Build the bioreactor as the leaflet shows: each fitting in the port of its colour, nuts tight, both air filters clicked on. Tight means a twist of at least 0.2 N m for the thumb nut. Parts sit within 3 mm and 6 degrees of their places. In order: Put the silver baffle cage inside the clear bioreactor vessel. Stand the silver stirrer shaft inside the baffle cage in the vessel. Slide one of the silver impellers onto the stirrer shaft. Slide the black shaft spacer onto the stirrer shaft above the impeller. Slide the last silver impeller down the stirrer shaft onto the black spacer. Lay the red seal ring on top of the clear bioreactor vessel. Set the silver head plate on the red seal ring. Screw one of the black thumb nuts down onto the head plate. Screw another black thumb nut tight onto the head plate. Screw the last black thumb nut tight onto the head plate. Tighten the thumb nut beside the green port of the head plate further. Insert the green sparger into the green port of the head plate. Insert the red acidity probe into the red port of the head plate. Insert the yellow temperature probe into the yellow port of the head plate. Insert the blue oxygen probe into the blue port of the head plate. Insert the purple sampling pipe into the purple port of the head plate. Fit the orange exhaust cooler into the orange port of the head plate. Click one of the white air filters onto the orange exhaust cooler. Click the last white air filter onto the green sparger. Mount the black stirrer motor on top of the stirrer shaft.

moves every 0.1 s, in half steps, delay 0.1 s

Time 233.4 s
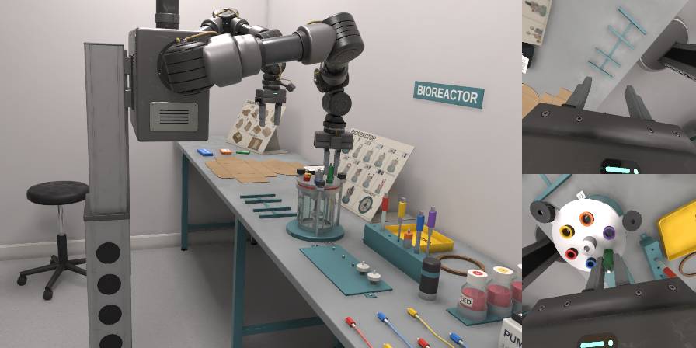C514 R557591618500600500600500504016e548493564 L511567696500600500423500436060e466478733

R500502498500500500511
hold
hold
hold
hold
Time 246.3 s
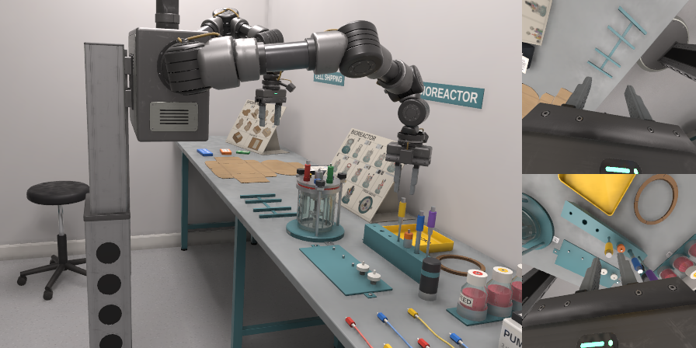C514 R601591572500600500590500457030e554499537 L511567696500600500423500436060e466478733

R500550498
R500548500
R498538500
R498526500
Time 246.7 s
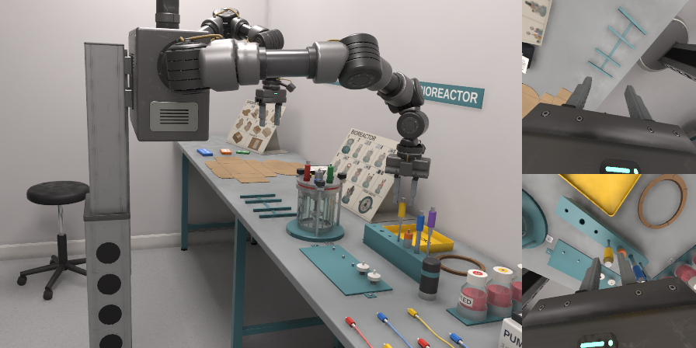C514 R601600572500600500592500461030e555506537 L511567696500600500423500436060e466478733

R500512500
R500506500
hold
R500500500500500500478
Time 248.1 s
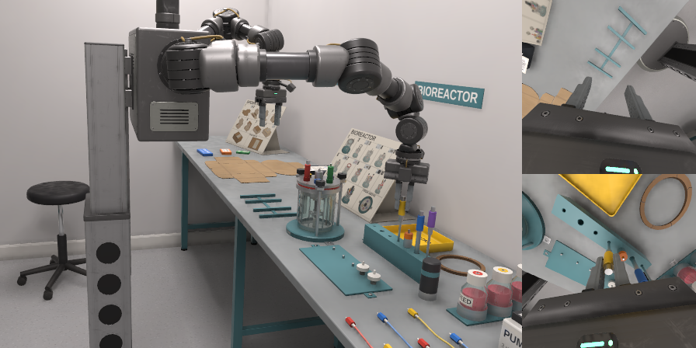C514 R601601572500600500592500461016e555508538 L511567696500600500423500436060e466478733

R493386505
R478376522500494500500
R457382540500490500500e482414502
R441392558498484500500
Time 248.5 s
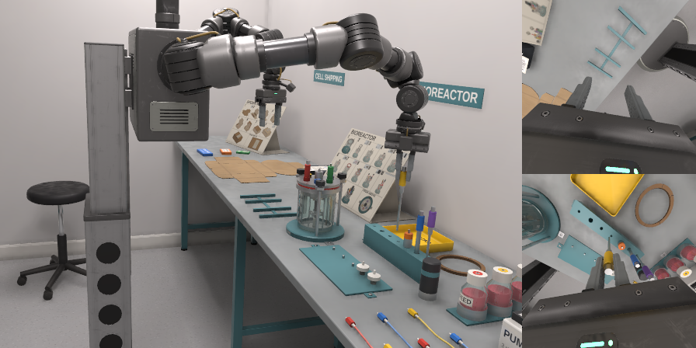C514 R599579574500600501593500463016e554495535 L511567696500600500423500436060e466478733

R430400571500482500500e475418527
R423410578500480502500e470422533
R419416580500480502500e466424538
R414424585500478502500e461426546
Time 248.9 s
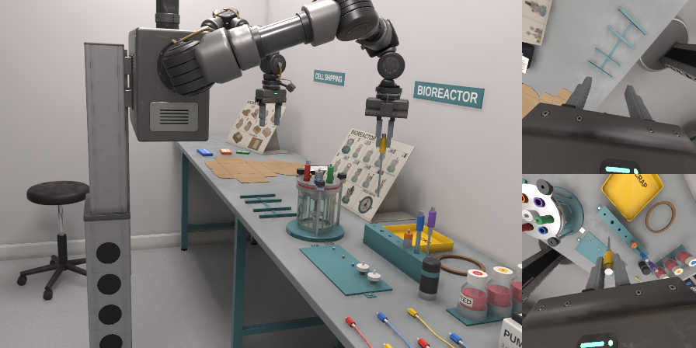C514 R585560588500600500597500475016e549478539 L511567696500600500423500436060e466478733

R412430587500478500500e458434552
R410436591500478500500e460446556
R407444592500478500500e463460558
R405456594500476502500e465468565
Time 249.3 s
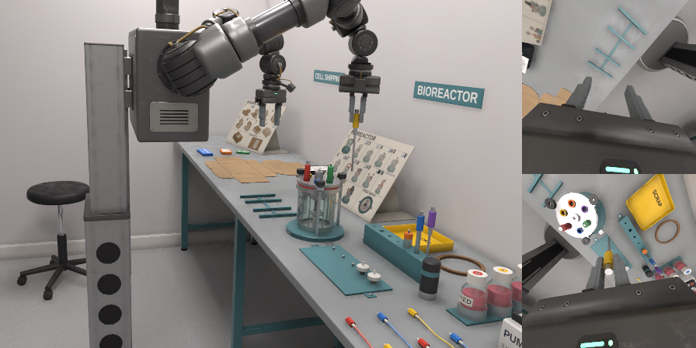C514 R568547605501600500599499489016e541466549 L511567696500600500423500436060e466478733

R405472594500476502500e464478569
R408496590500476502500e468492569
R416520585502478500500
R436544565502484500500
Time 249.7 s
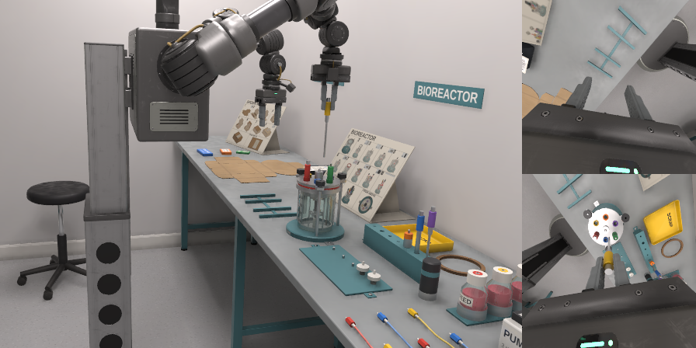C514 R550543623500600499600500505016e534461562 L511567696500600500423500436060e466478733

R457560544502490500500
R480558520500494500500
R491546507
R498532502
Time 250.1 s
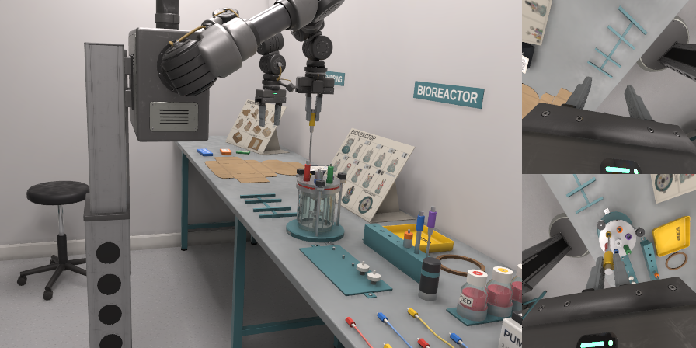C514 R542553632500600500599500512016e534467571 L511567696500600500423500436060e466478733

R498522500
hold
hold
hold
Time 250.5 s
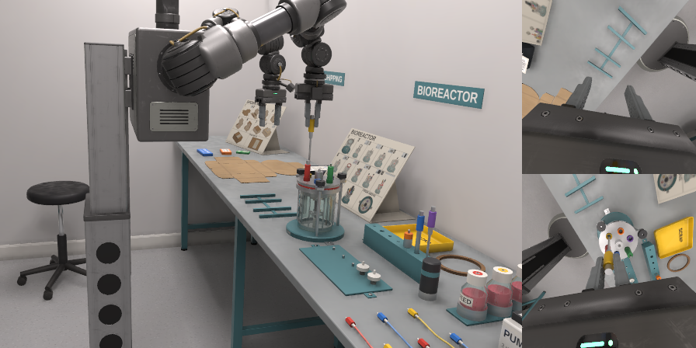C514 R542557632500600500599500512016e535470572 L511567696500600500423500436060e466478733

hold
R500500500
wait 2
R500506500
R500512500
R500516500
R500516500
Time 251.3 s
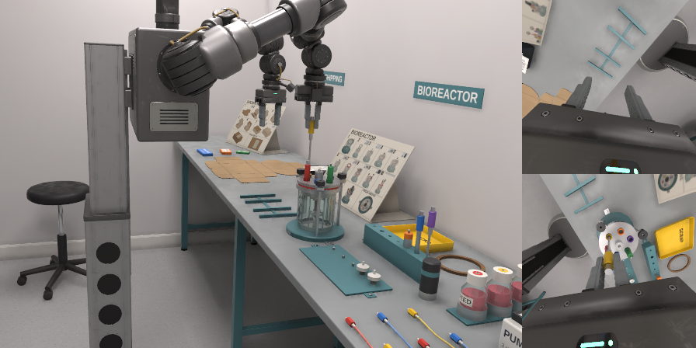C514 R542559632500600500599500512016e536471572 L511567696500600500423500436060e466478733

hold
hold
hold
R498524500
R500552500e511530507
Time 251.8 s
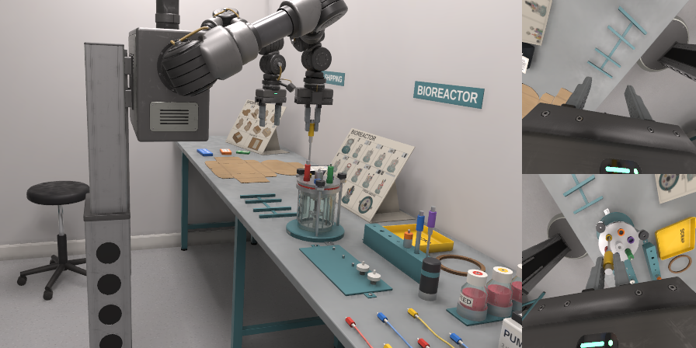C514 R542560632500600500599500512016e536472572 L511567696500600500423500436060e466478733

R500580500e517548512
R502590500e519556512
R500594500e519562512
R500588500e515558512
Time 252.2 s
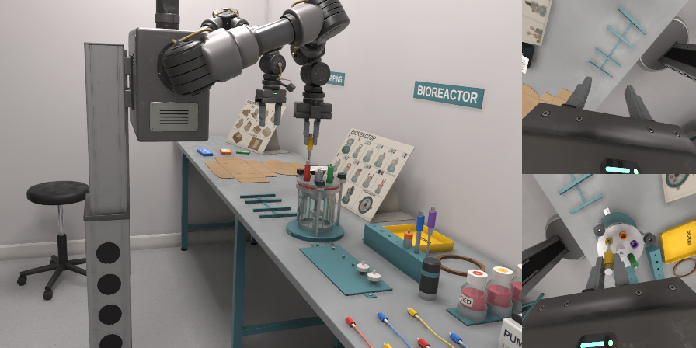C514 R542573632500600500599500512016e539480575 L511567696500600500423500436060e466478733

R498568500
R498548498
R500532500
R500526500
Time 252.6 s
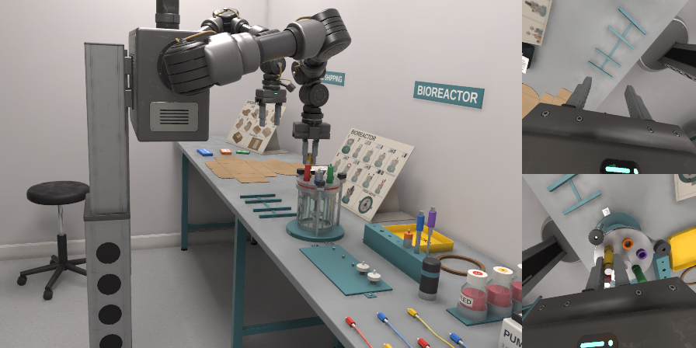C514 R542588632500600500599500512016e541490577 L511567696500600500423500436060e466478733

R500516500
hold
hold
R500500500
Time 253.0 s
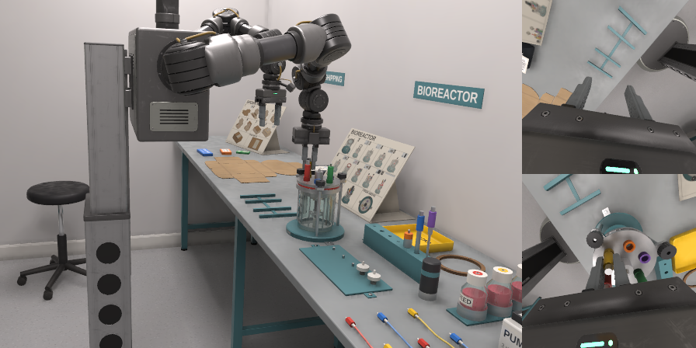C514 R542591632501600500599499512016e542492577 L511567696500600500423500436060e466478733

hold
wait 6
R500500500500500500511
hold
hold
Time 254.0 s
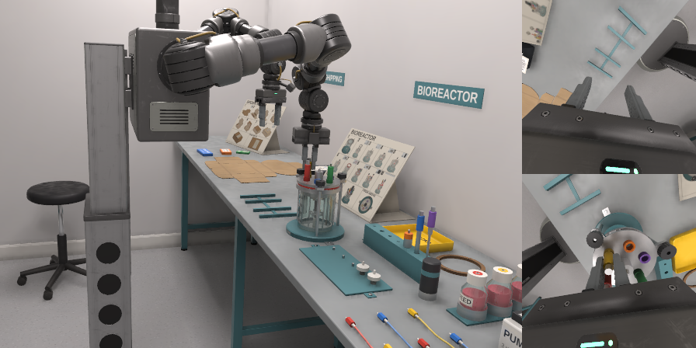C514 R542591632500600500599500512016e542492577 L511567696500600500423500436060e466478733

hold
hold
hold
R498474500
R500450498
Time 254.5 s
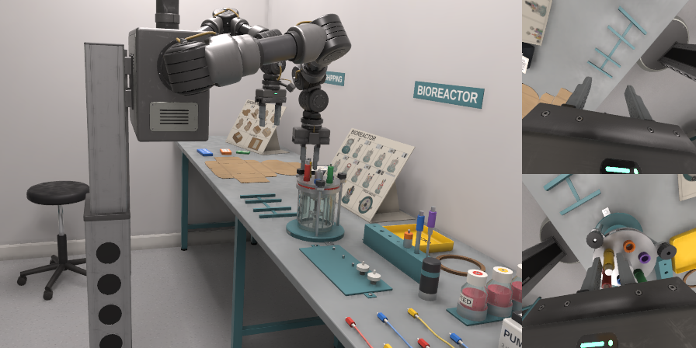C514 R542591632500600500599500512027e542492577 L511567696500600500423500436060e466478733

R502432496
R507434487
R528452463
R553476437
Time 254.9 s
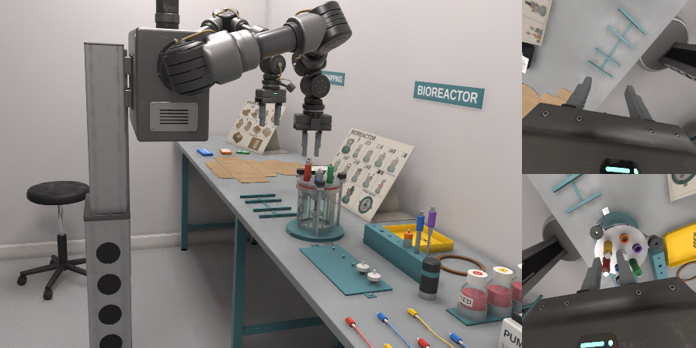C514 R543579630501600500599499512027e541485574 L511567696500600500423500436060e466478733

R574496412e529488419
R584506399e530492411
R588512393e528498409
R586514395500500500503e526506412
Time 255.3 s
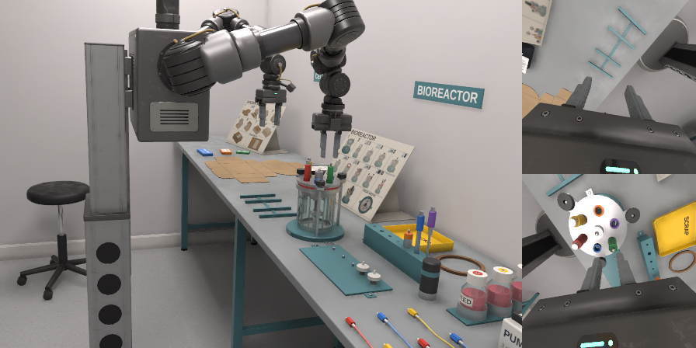C514 R557578613500600500599500512027e546482560 L511567696500600500423500436060e466478733

R586516395e521512418
R588518393e516512423
R588520397500500500500e514518427
R588522395e514530429
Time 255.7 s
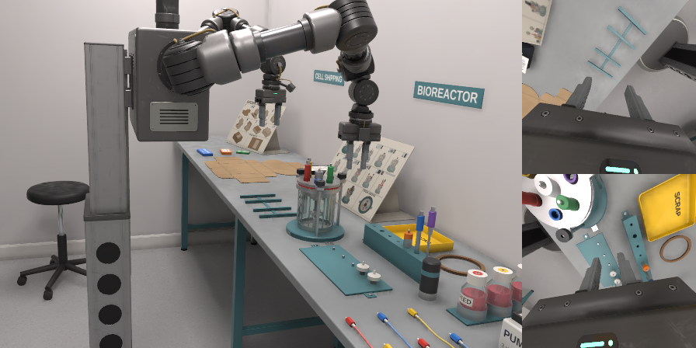C514 R574581593500600500599500512030e550484544 L511567696500600500423500436060e466478733

R586522395e513538433
R584524395e513546441
R584524397e509542453
R581528400e508546465
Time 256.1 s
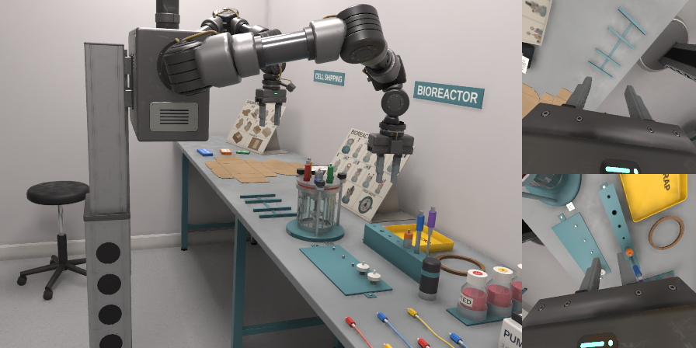C514 R591586572500600500599500512030e553491531 L511567696500600500423500436060e466478733

R572524413
R558520432
R541516452e504530496
R528512467
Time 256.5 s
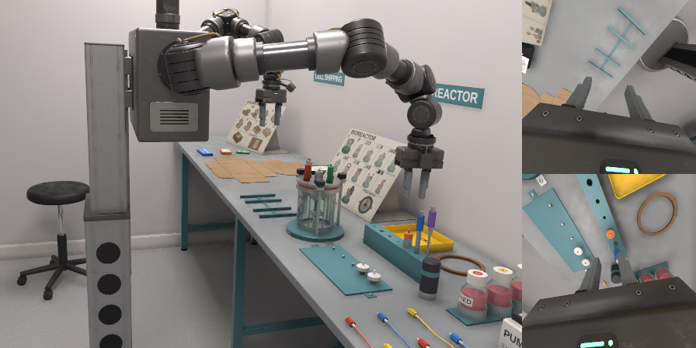C514 R604590556500600500599500512030e554498526 L511567696500600500423500436060e466478733

R516510480
R511508487
R505506494
hold
